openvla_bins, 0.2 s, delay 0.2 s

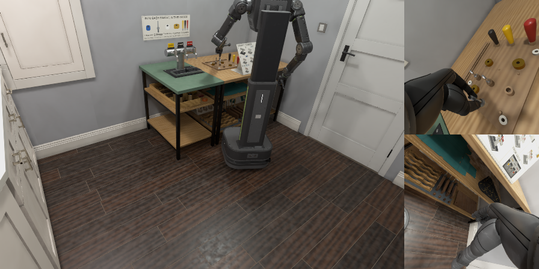R 748 -456 2226, 14 86 50, -24 -46 86, 81, tips 13 -10 103, 18 89 104, 3 90 105, -11 90 102, -24 88 86. L 180 -803 2389, -5 83 55, 18 55 -82, 0, tips 13 -30 104, 14 -46 105, 5 -38 54, -9 -35 49, -18 -35 44. Base. Camera 1515, 5 -84 -55

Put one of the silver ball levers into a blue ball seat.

128 128 128 128 128 128 255 128 128 128 128 128 128 128 128 128 128 128 128 128 128 128 99 120 104 128 128 128 0 128 128 128 128 128 128 128 128 128 128 128 128 128 128 128 128 128 128
